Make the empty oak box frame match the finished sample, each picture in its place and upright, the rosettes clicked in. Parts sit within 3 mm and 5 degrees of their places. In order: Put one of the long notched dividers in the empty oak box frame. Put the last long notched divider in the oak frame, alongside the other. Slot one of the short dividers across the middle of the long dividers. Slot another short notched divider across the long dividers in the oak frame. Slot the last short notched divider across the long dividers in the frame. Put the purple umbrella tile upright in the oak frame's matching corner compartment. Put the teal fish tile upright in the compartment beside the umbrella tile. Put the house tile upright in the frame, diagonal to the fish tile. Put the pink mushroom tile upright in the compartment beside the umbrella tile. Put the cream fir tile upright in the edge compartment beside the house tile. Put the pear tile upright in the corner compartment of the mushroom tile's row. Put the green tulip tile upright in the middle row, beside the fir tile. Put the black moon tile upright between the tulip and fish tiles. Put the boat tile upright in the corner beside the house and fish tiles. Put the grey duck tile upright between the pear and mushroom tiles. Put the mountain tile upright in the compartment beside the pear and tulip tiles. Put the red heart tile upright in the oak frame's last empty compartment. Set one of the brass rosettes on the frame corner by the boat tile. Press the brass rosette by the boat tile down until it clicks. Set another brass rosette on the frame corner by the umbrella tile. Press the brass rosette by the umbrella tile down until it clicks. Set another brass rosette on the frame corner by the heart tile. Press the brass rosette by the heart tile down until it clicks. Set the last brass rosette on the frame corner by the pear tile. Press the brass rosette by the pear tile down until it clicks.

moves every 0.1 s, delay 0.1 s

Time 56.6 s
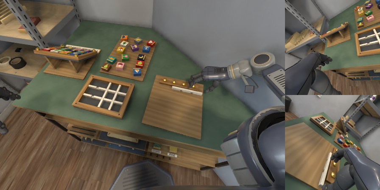C556 R564626344478597506407477527070t515504624i524589626m506589626r490540566l478539560e614578262 L393591295500600500522500403096t515512623i521394624m504394625r487393622l472396602e377591215 E487557

R499499499
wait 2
R500500499
hold
R500501499
R500508499
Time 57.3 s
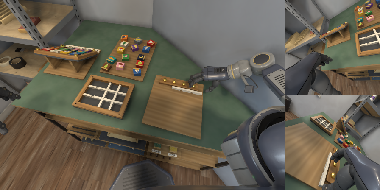C556 R563626344478597506407477528070t515504624i524589626m506589626r490540566l478539560e614578262 L393591295500600500522500403096t515512623i521394624m504394625r487393622l472396602e377591215 E487557

R501516499
R501516499
R499513499
R494507501
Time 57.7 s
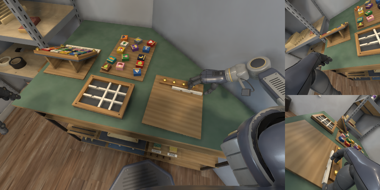C556 R564632344478597506407477528070t515504624i524589626m506589626r490540566l478539560e613581262 L393591295500600500522500403096t515512623i521394624m504394625r487393622l472396602e377591215 E487557

R488502502
R484499503e500498508
R482499504e500497510
R481499505
